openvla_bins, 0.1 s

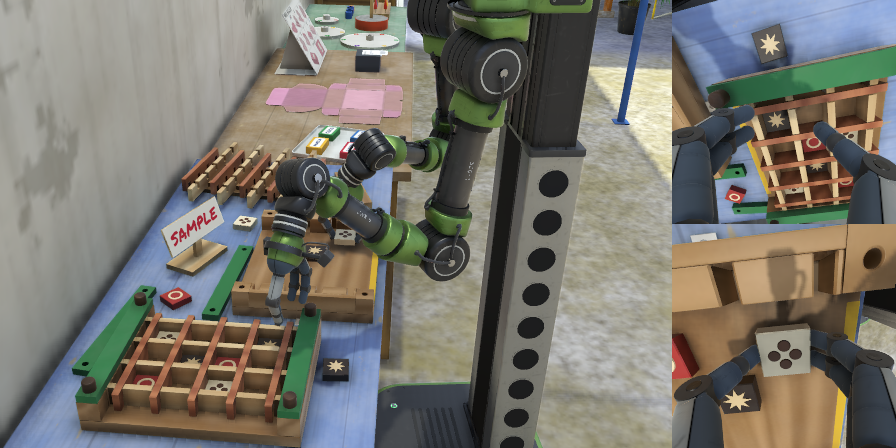R 22 25 1792, 2 88 47, 99 3 -10, 43, tips 0 -29 144, 12 30 146, -12 30 147. L -87 149 1340, -1 88 47, -38 43 -82, 59, tips 0 39 145, 12 -38 146, -12 -38 146. Base. Camera 914, 1 -88 -47

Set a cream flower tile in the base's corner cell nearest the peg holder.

128 128 128 128 128 128 57 128 128 128 128 128 128 128 128 128 128 128 128 128 128 128 120 128 128 128 128 128 128 128 128 128 128 128 128
